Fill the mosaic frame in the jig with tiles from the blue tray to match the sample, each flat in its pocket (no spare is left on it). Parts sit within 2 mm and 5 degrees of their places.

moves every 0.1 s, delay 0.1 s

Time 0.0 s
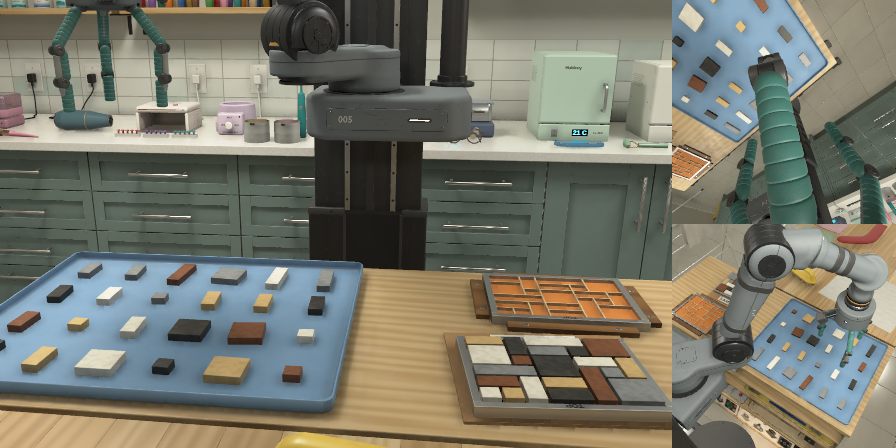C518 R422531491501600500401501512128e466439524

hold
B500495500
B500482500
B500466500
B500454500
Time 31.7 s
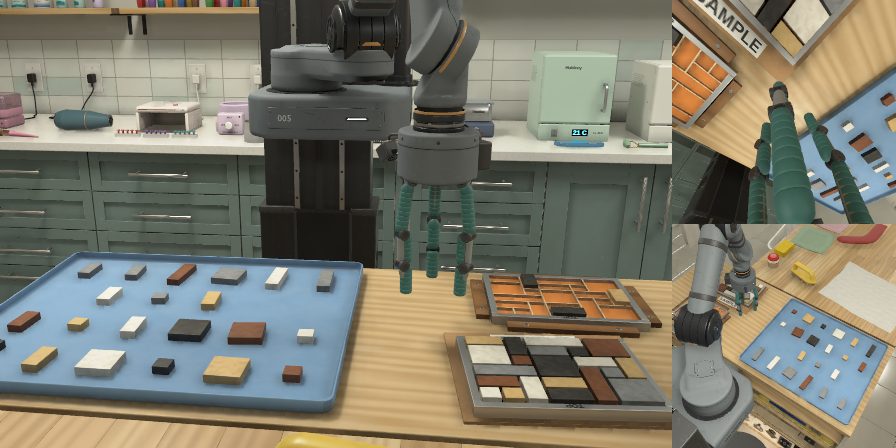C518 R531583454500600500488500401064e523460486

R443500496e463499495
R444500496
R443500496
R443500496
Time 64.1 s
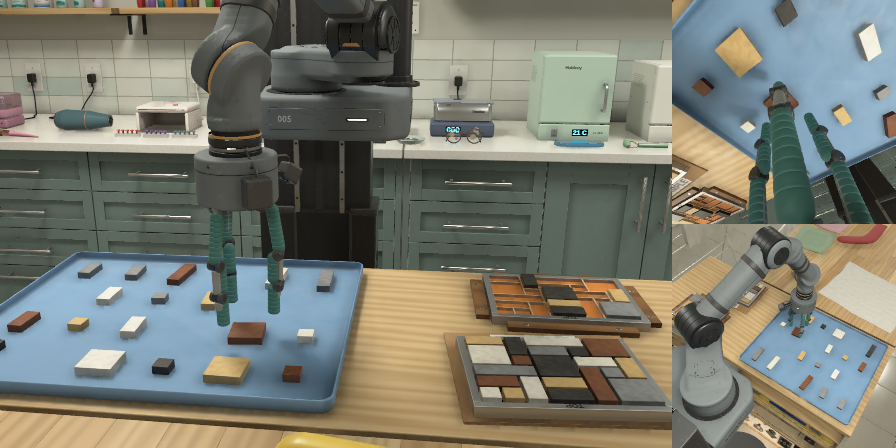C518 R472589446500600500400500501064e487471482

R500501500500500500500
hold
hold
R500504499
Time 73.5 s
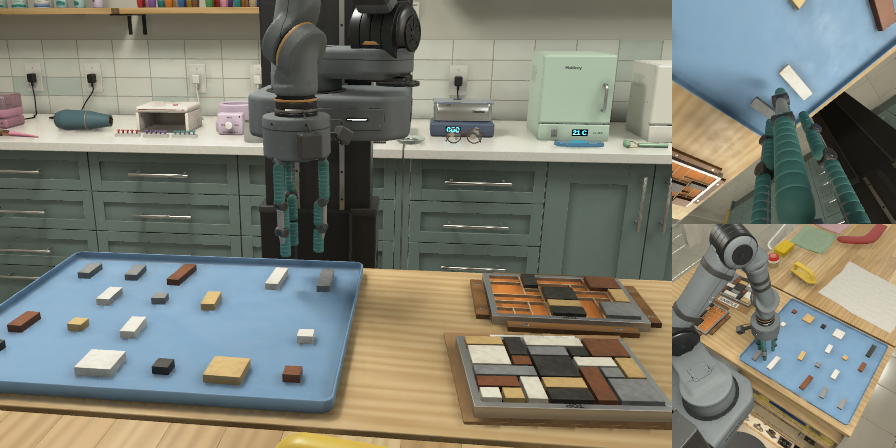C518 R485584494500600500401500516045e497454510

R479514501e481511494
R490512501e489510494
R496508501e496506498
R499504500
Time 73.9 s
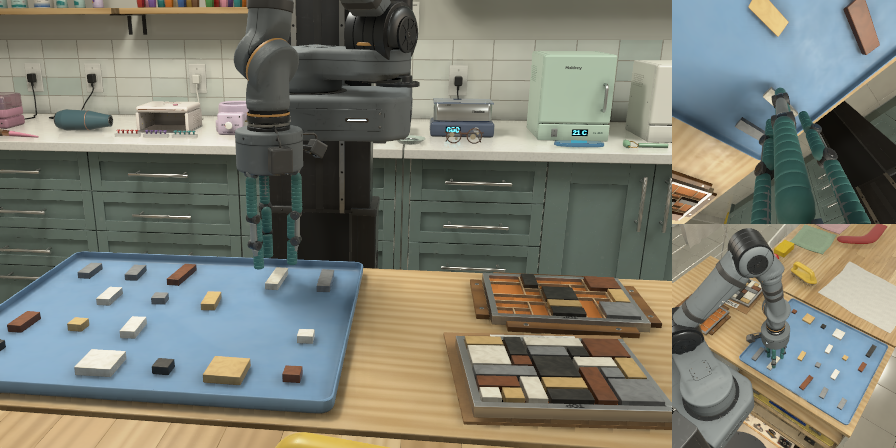C518 R477589494500600500401500517045e487459508

hold
hold
R500505500
R500509500
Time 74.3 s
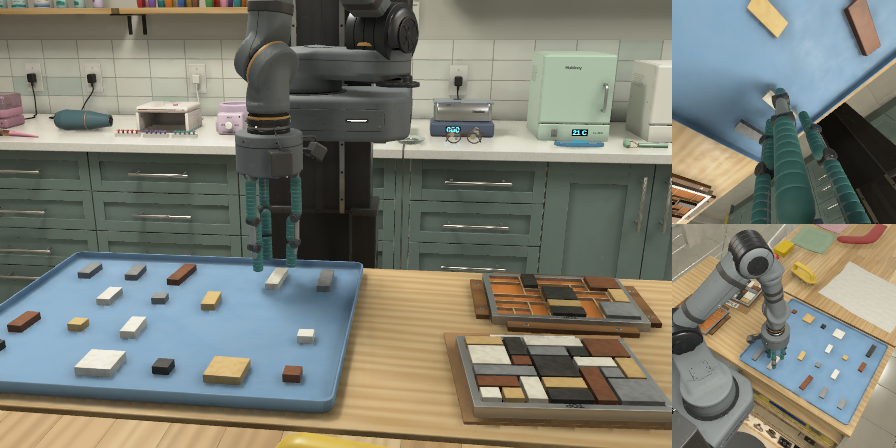C518 R477590494500600500401500517045e487460508

R500510500
R500509500
R500507500
R500504500
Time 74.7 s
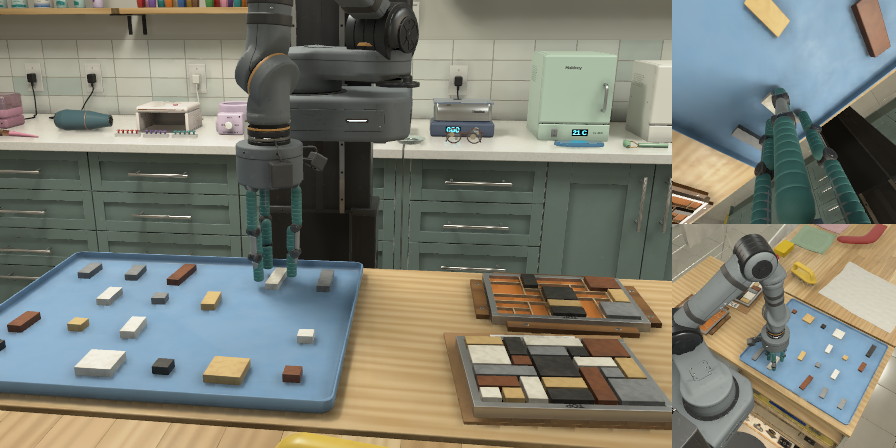C518 R477594494500600500401500517045e486463506

hold
hold
R500500500500500500460
R500500500500500500460
R500500500500500500460
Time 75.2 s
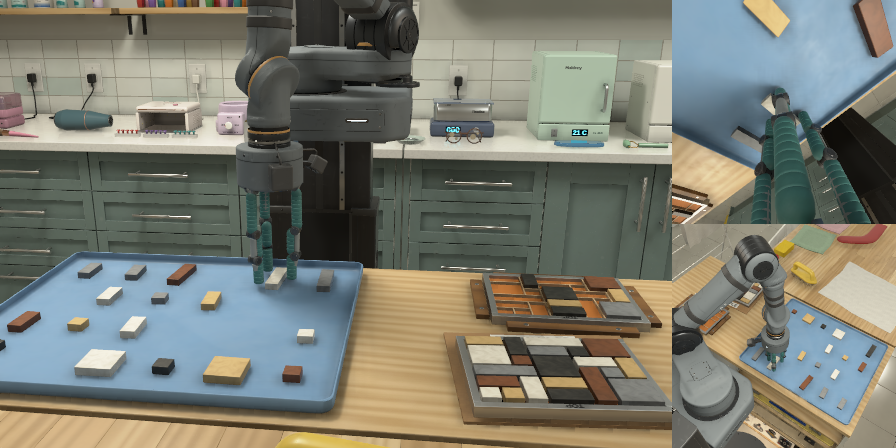C518 R477595494500600500401500517045e485464505

R500500500500500500460
hold
hold
hold
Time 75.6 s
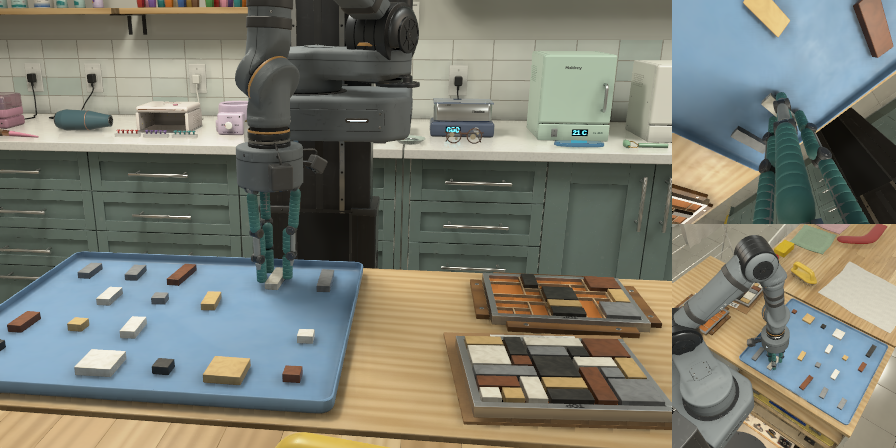C518 R477595494500600500401500517032e485464505

hold
hold
hold
R500493500
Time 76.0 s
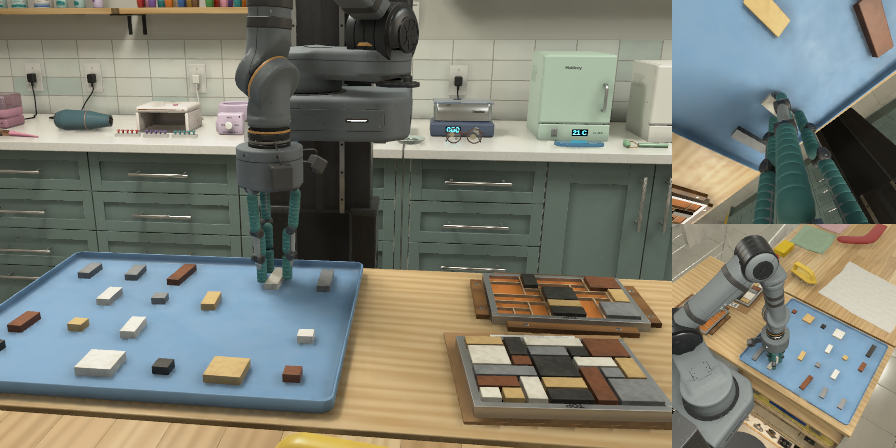C518 R477595494500600500401500517031e485464505

R502484500500499500500
R510477500500494500500
R520476499500488500500
R533481498501484500500
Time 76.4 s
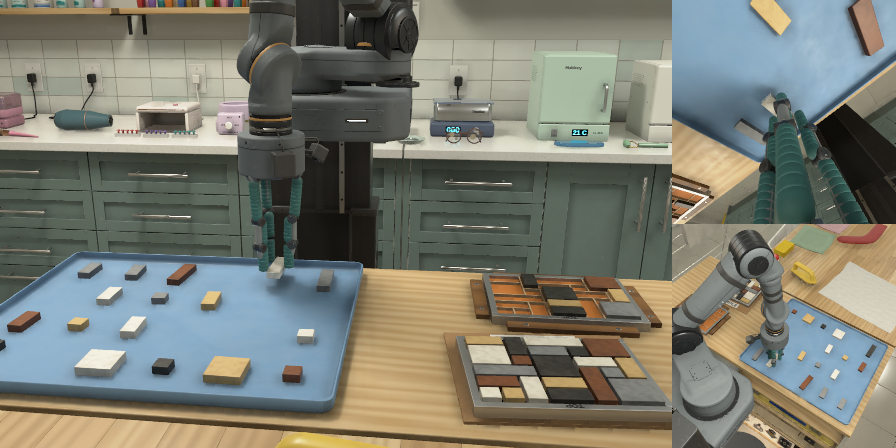C518 R479588494500600499401500511031e492456509

R543488497501483500500
R548494496500482500500
R549498496500481499500
R549499496500481499500
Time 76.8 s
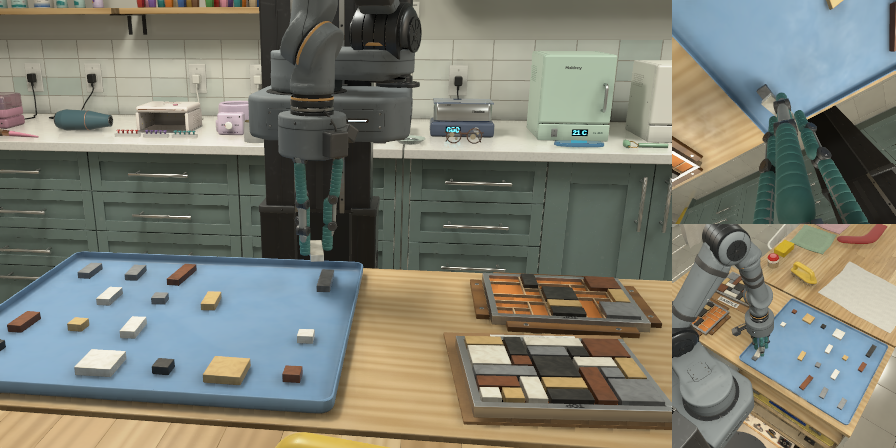C518 R495583493499600500401499488031e504453511

R549500496500481499500
R549500497500482499500e535504506
R549500497500482499500
R549500497500481499500
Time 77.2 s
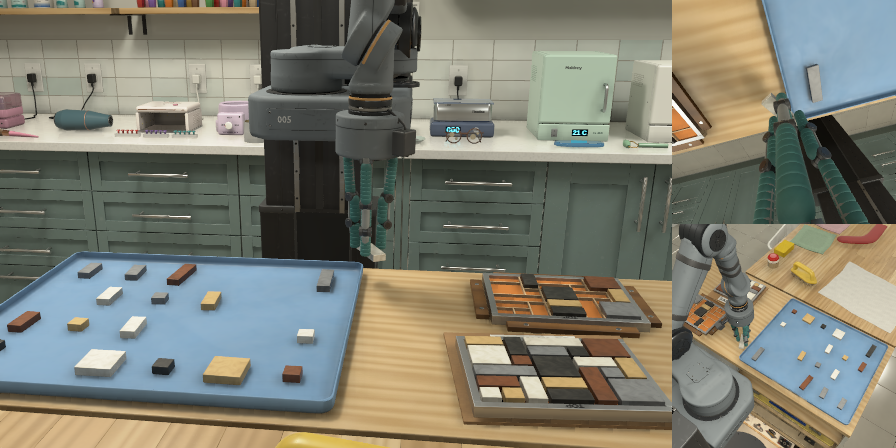C518 R516583492499600500408499461031e519454512

R549500496500481499500
R549501496500482499500
R549500496499482499500
R549500496499481499500
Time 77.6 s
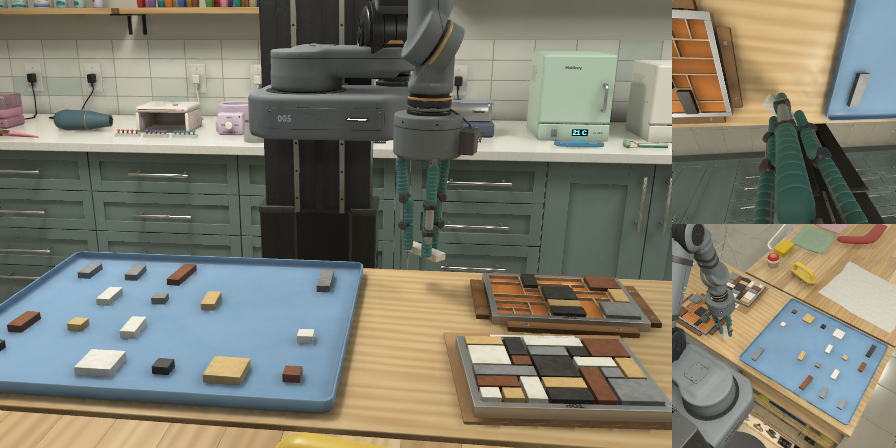C518 R537583490499600501423500437031e534455514

R548500496500481499500
R548500496500482499500
R548500496500482499500
R548501497500481499500
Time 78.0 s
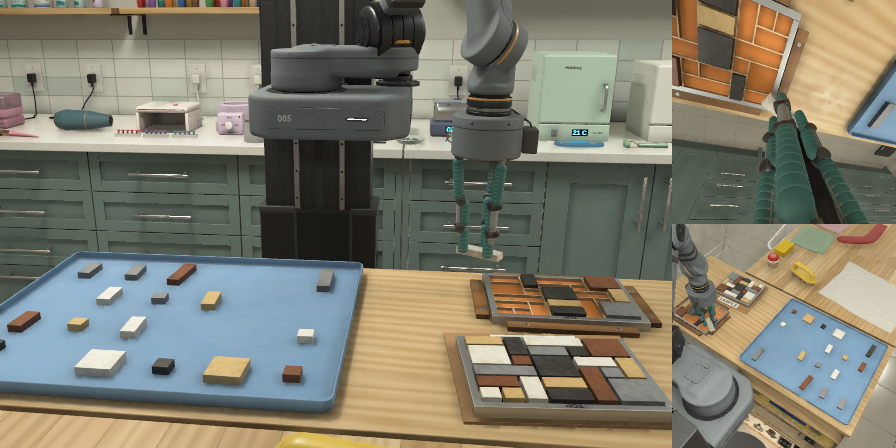C518 R558583489499600500443499418031e547458516

R548501496500481499500
R544503496500482499500
R539506497500482499500
R529510498500485499500e516515500
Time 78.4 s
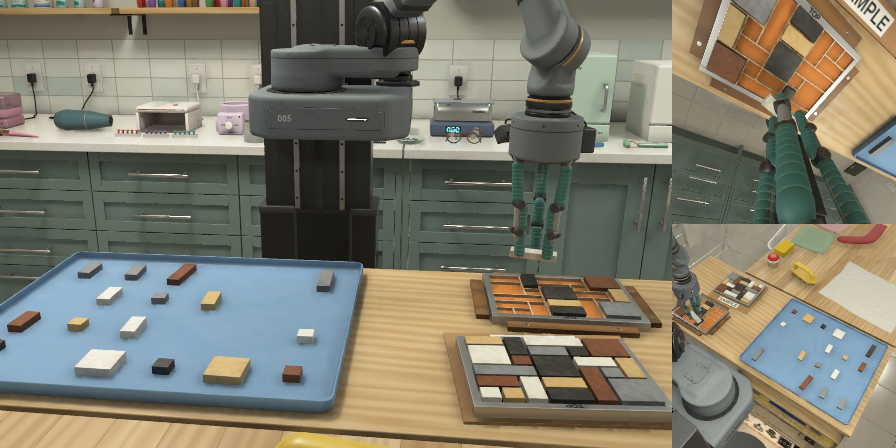C518 R579584488499600500469500405031e559463516

R519512498500488499500e511515499
R509511498499492499500
R503508499
R500506500500499499500
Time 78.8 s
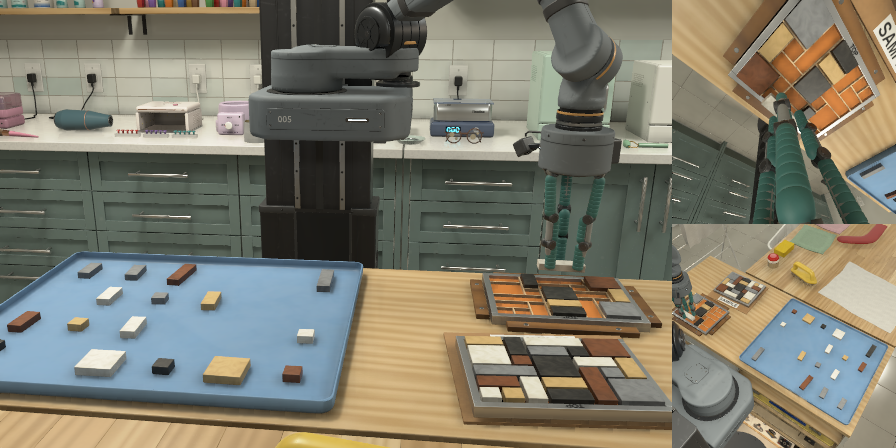C518 R588588487499600500487500401031e565469516

R499504500
hold
hold
hold
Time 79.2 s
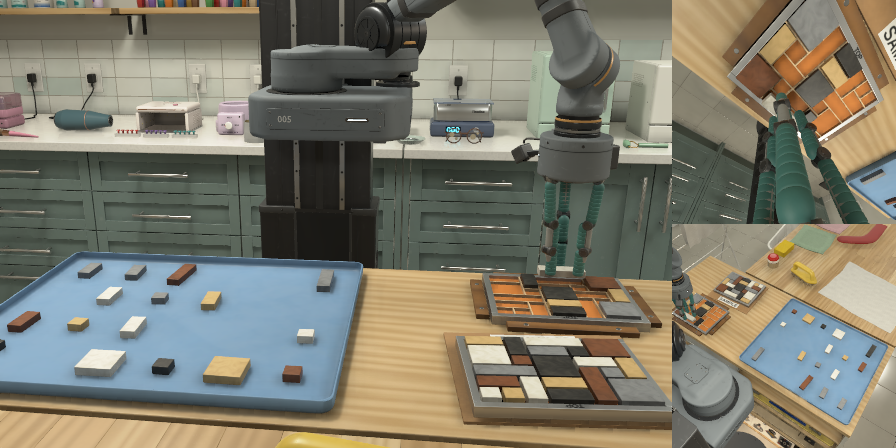C518 R588590487500600500488500401031e565470515

R500502501
R500505501
R500506500
R500505500
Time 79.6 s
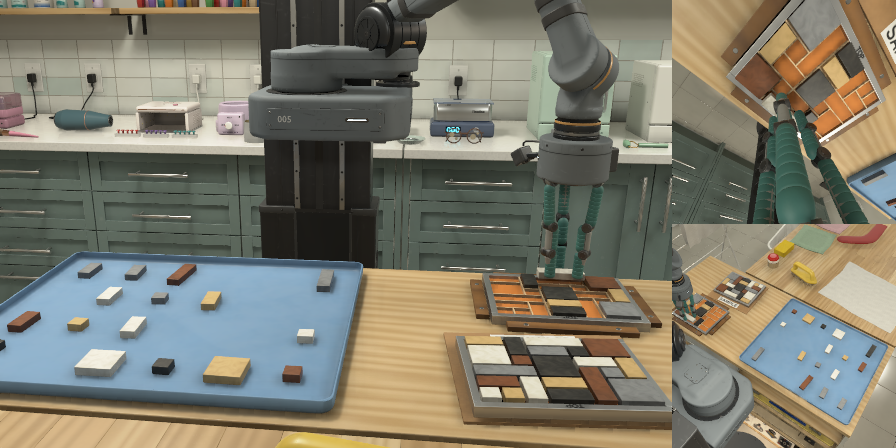C518 R588592487500600500488500401031e565471515

R500506500
R500506500
hold
R500501500
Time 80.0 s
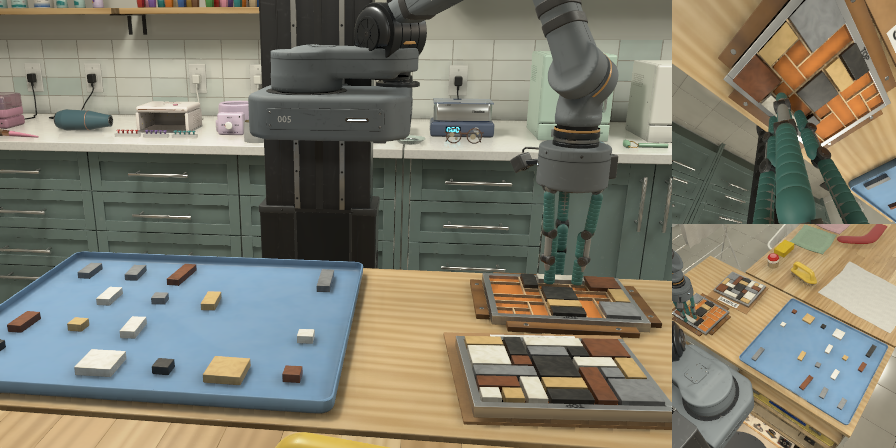C518 R588594487500600500488500401031e566472514

hold
hold
R500500500500500500510
R500500500500500500508
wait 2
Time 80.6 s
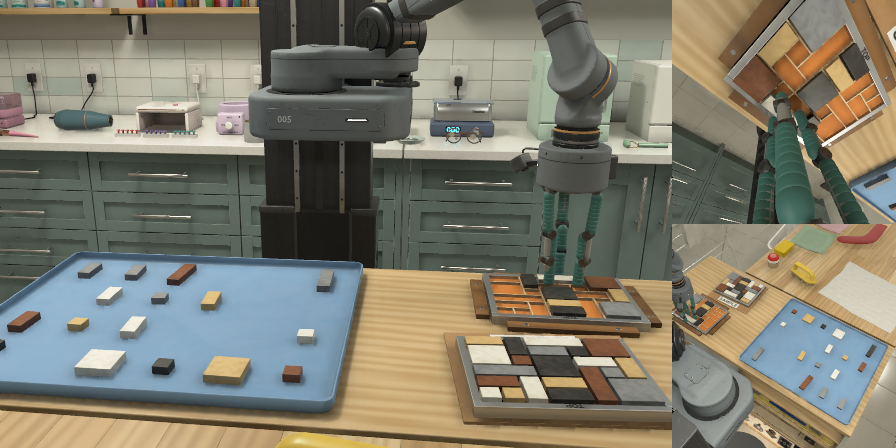C518 R588594487500600500488500401036e566472514

R500496500
R499488500
R492481501500502500500
R481476502500506500500
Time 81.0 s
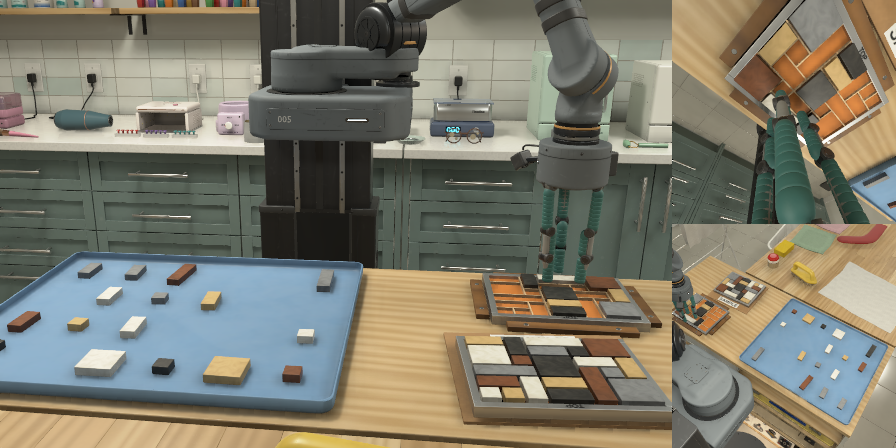C518 R588592487500600500488500401039e565471515

R467479503500510500506
R455487504500512501500
R448494504501513501500
R446498504501513501500
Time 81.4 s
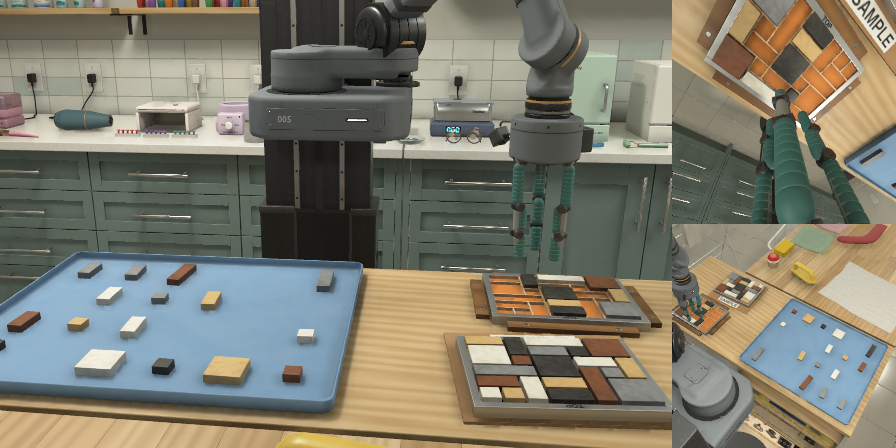C518 R572583489500600499473499404045e553459516

R445500504501513500500e468492497
R446500505500513501500e469491497
R446500506500513501500e469492494
R446500504501513501500e467494494
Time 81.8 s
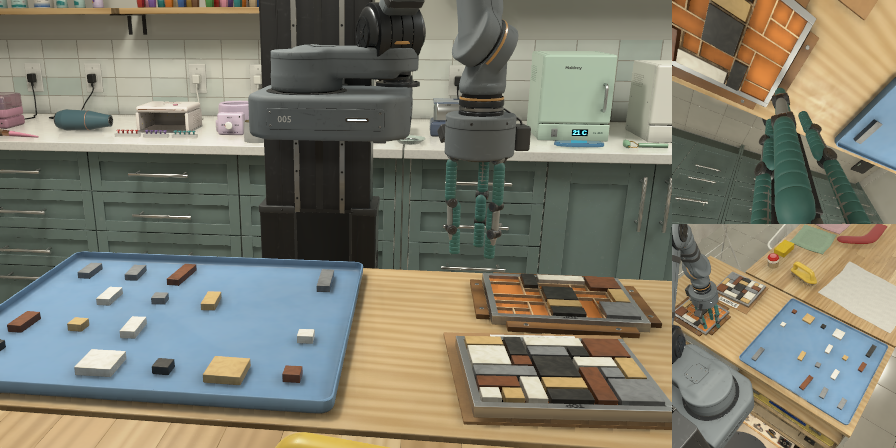C518 R551583490501600500457500410045e542456515

R445500504501513501500
R445500505500513501500
R446500505500513501500
R446500504500513501500
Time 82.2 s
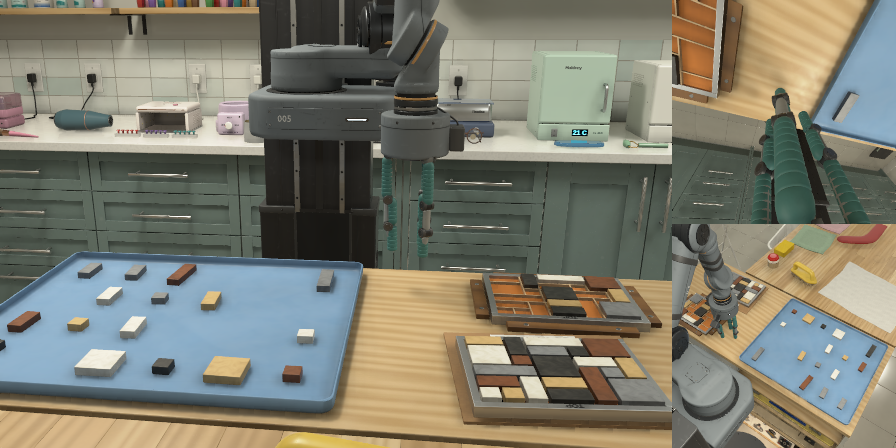C518 R525583492501600499438500422045e522453511

R446500504501513501500
R445500504501513501500
R445500504500513501500
R445500504500513501500
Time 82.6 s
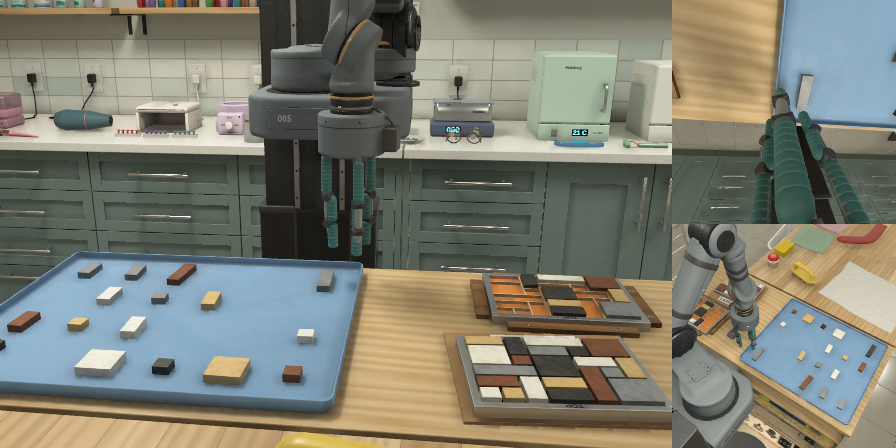C518 R505583494500600500425500434045e509452509

R446500505501513501500e465505509
R445500505501513501500e468506511
R445499506500513501500
R445500504500513501500
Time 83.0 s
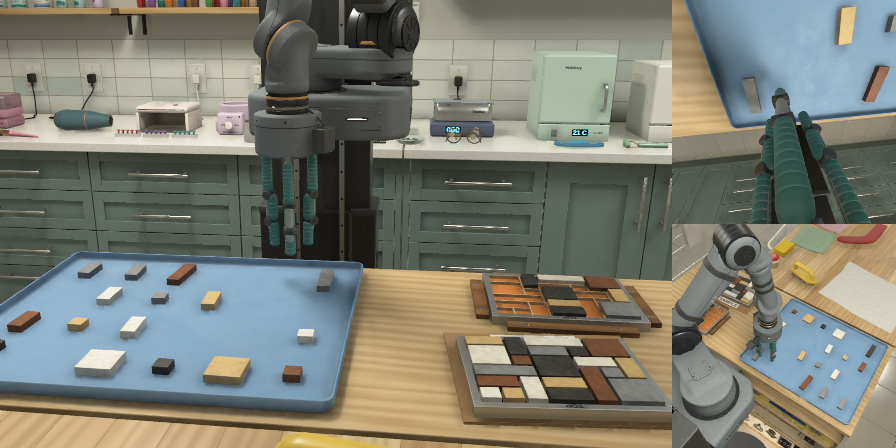C518 R478583496501600500413500451045e488454512

R445500503500513501500
R446500504500512501500
R446500506500512501500
R446500505500513501500
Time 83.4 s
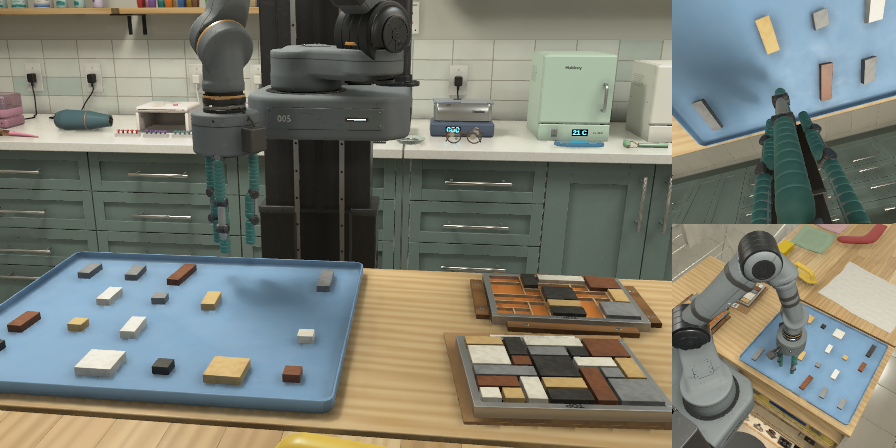C518 R458583497500600500406500467045e477455513

R446500505500513501500
R446501504501513500500
R450504504500513500500
R456508504500513501500
